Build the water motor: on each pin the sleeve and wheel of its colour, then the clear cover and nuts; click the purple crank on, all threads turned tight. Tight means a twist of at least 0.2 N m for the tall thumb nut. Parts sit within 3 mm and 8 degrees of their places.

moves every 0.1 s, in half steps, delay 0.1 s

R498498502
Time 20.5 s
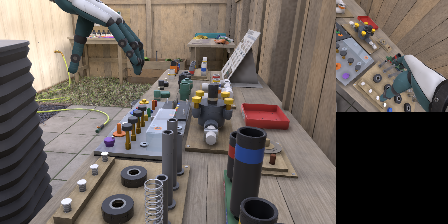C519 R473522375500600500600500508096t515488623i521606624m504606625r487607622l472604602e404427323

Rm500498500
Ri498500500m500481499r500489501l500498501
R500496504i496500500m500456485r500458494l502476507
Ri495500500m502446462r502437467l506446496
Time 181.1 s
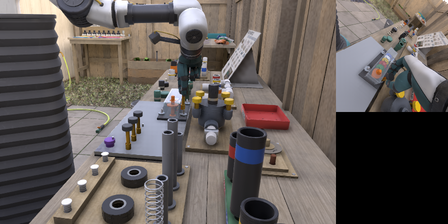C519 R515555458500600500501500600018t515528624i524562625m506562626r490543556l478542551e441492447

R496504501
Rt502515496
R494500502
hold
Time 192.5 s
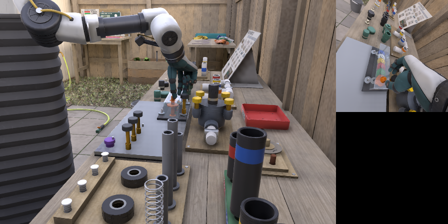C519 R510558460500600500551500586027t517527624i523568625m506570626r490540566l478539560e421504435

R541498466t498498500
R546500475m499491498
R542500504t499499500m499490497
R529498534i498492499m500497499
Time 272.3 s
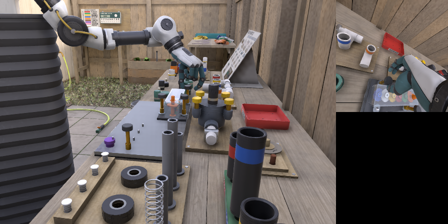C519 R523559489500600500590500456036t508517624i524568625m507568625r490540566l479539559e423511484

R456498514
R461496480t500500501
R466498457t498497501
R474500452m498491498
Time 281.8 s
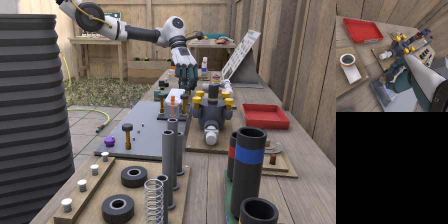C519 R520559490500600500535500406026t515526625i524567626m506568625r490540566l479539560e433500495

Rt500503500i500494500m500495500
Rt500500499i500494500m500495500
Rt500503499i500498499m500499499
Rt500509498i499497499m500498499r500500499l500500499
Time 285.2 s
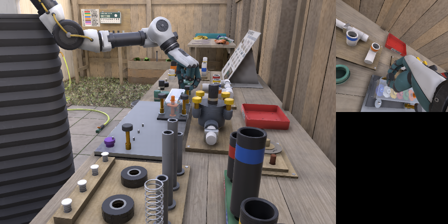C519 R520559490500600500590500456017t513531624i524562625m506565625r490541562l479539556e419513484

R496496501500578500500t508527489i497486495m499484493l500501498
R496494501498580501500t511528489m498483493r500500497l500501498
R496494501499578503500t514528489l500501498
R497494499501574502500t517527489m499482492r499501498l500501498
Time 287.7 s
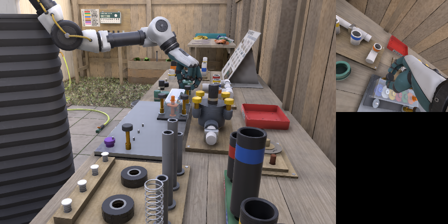C519 R520559490500600500595500469023t515527624i524566625m507566625r490540566l479539560e418514481

Ri500496500m500501500
Ri499496500
Rt501509498i499498499m499495498r500500499
Rt502519495i498493497m499489496r500500497l500500498
hold
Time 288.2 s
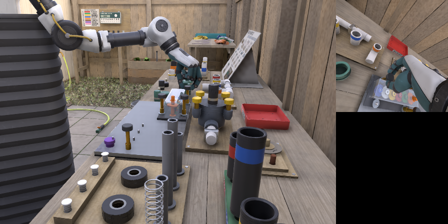C519 R520559490500600500595500469021t515528624i524562625m506565625r490540566l479539560e418514481

R496496501500520500500t502520494i498491497m500490496r500500497l501500497
R496496501500548500500i499490497m500489496r500500497
R497496503498570501500t503522492i499489496m500488495r500500497l501501497
R497496503498578501500t505525491i498488496m499485494r500500497
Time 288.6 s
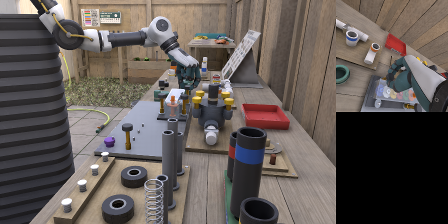C519 R520559490500600501590500457018t513530624i524562625m506564625r490540562l479539556e419513483

R497496503500580500500t507527490i497488496m499483493r500500497l500500498
R496496501500580500500t510527490m498482492r500501497l500500498
R496496499500578500500t514527489m498481491l500500498
R494496500499574503500t517526490m498480491l500501498
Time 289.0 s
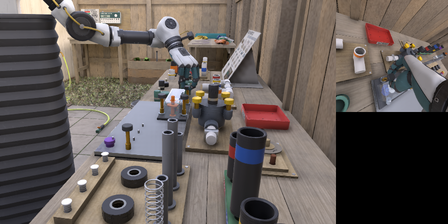C519 R521559491501600500557500418015t505532623i524559624m507566626r491540559l479540553e427506492

R493496498499560503500t520526490i498492497r499501498
R494494500501534502500
Rt523526490r499501499l500501499
hold
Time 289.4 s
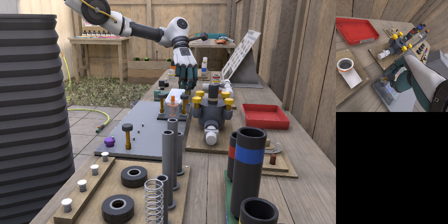C519 R521559491500600500522500403013t503533622i525558624m506566626r490541556l479541552e438494497

Rt524526489i496491496m499479490r500502499
R491496499t515522492i497492497m499483493r500501500
R490496497t501508498i499497499m500493498
R486496496501496502500t484491502i502502500m501502500r500499500
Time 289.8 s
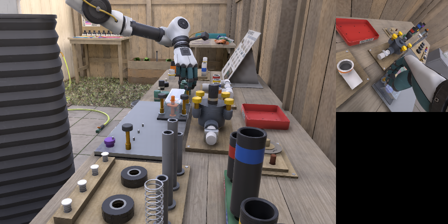C519 R522559490500600500522500402006t525540621i523557624m506565626r490543556l478542551e438493497

R487496498500470500500t484486503i502505500m501505500r500499500
R485498499499442503500t485485503i501507501m500506500
R485504499499422503500t487484502i500510502m500506500r500498503l500499501
R494502496500416500500t494488500i500508501m500502499r500499506l500498505
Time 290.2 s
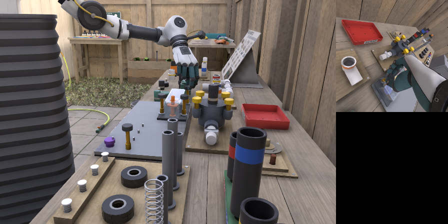C519 R521558491500600500538500408020t515530623i525561624m506569626r490542556l478542551e432500495

R499500498500412500500t502495500i499506500r500499505l500499504
R500496500499412498500t505501500i499503500m500499500l501499506
R499496503499424498500r500500502
R498494501499442498500t503503500i499499500m500498500r500500504l501499504
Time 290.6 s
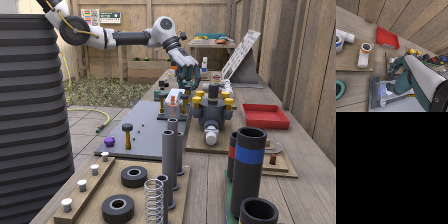C519 R520559490499600500583501444035t512521624i524570625m506571625r490540562l478540556e421511486

R496494501500464500500t501504501i499496501m500495500r500500504
R496496501m500495500l500500501
R498496501502496499500t500504500i500495500m500495500
Rt500506500i500493500m500495500
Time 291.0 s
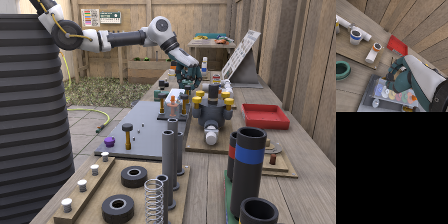C519 R520559490500600500595500469027t515525625i523568626m506567625r490540566l479539560e418514481

Ri500493500m500495500
Rt500500499i500493500m500499500
R496498501t501509497i499495498m500496498r500500499l500500499
Rt502521493i498490496m499490495r500500497l500500497
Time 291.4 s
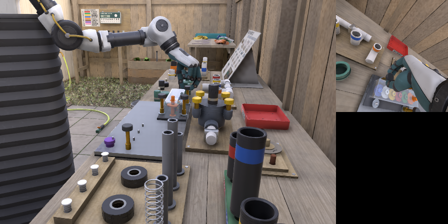C519 R520559490500600500595500469021t515527625i524562627m506564626r490540566l479539560e418514481

Rt503530489i498487494m499487494l501500497
Rt502522493i498489496m500490496r500500497
R496496501500520500500r500500497l501501497
R497496503500550500500r500500497
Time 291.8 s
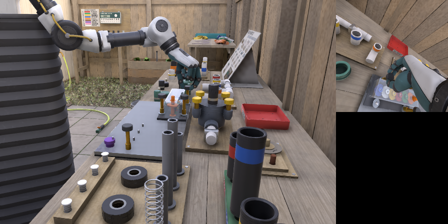C519 R520559490500600500595500469017t515530624i524562625m506563625r490540563l479539557e418514481

R497496503498570501500t503522493i498488496r500500497l500500498
R495496504498578501500t506525491i498487495m499486494r500501497l500500498
R497496503500578500500t509528490i498486495m498483493l500500498
R496496501500580500500t512528489m498482492r500501498l500501498
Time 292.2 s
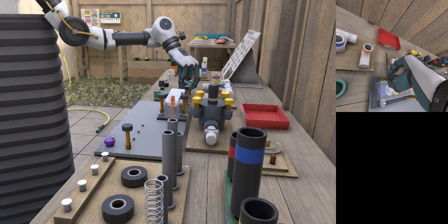C519 R520559491500600500576500435017t509531623i524561625m507565626r490540559l479540554e422510488

R496496501500578500500t514528489
R496496499498574501500t516527489m499481491r499501498l500501499
R496494499498560501500t519527490m500480491l500501499
R494494500499536503500t521526490r500501499
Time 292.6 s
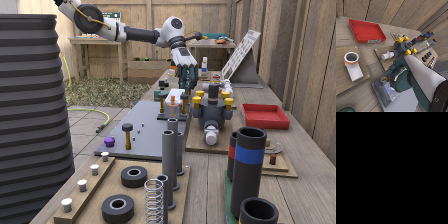C519 R521559491501600500536500407013t504534622i525557624m506566626r490541557l478541552e433499495

Rt524527489i496491496m499479490r500502499
hold
Rt526527488i496490495
Rt519523492i497491496m498483492
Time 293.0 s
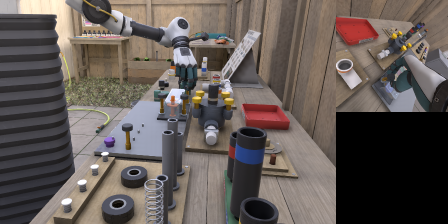C519 R521559490500600500522500402013t503534622i525557624m508566626r490543556l478542551e438493497

Rt509508499i499496499m499493498
Rt500499500i500501500m500501500
Rt500497500i500503500m500502500
Rt500495500i500504500m500504500
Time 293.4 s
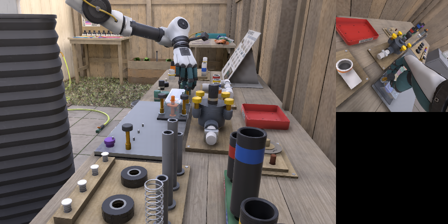C519 R521559491500600500521500402015t502533622i526559625m508567626r490543556l478542551e438493497

Rt506488501i499512500m499509499r500498503l500499501
Rt509490502i499513500r500496504l501498505
Rt509494501i497511500m499501499r500499505l500499504
Rt506499501i498503501r500500503l500499503
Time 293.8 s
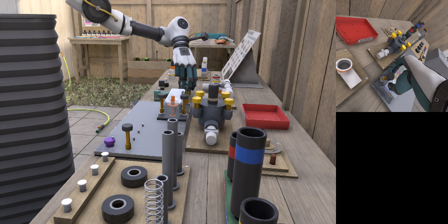C519 R520559491499600500521500402036t508523623i525571625m507576626r490541558l478540553e438493497

Ri499499501m499497500r500500502l500500502
R497492499t502500500i500497500r500500502
R497478497t501500500r500500502l501500502
R494466494t501500500r500500502
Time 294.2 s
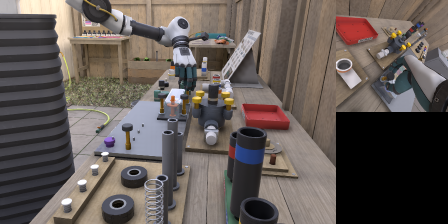C519 R521559491499600500521500402037t514521624i524573626m506573625r490541562l478540556e439493497

R485464476499498498500r500500502l500500502
R472470451499496498500r500500502l500500502
R456478418500492500500r500500502
R445482394500490500500
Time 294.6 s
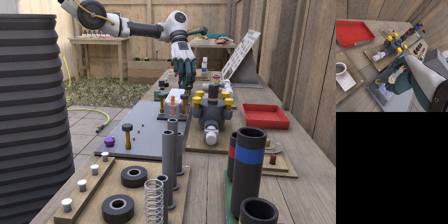C519 R518553486500600500522500402036t515521624i524572625m506573625r490541565l478539559e434500493

R439488382500488500500
R438490380500488500500
R438494380500488500500
R441496381500488500500
